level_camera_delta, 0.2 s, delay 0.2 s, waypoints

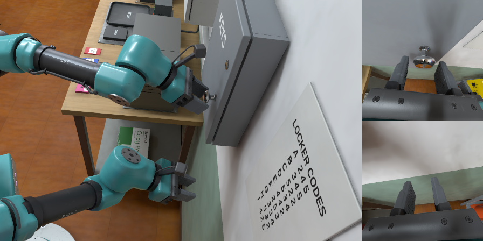R 110 691 337, 88 48 0, 0 0 -100, 33. L 119 525 505, 84 54 -6, -7 0 -100, 50. Camera 1048, 10 77 63, 99 -13 0

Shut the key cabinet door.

R500500500501499499500 L434506507500502500510
